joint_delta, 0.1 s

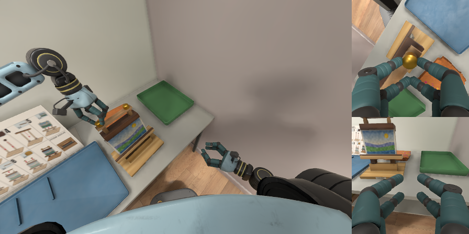R joints -53 -3 21 128 98 -61 -8, 297 -184 166, 71 67 -21, 68 -73 0, 22, tips 19 -19 131, 19 19 131, -19 19 131, -19 -19 131. L joints 93 59 -88 102 -74 96 118, 439 239 318, -17 -15 -97, 26 95 -19, 19, tips 18 17 130, 19 -19 130, -19 -5 126, -19 5 126. Torso joints 786. Base. Camera 125 -12 697, 58 -10 -81, -17 -99 0

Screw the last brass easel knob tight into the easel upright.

R500500500499500500499501t500500500i500500501m500500500r500501500 L483496527519495507164485t500478490i500534483m500519488r500481489 B500500500
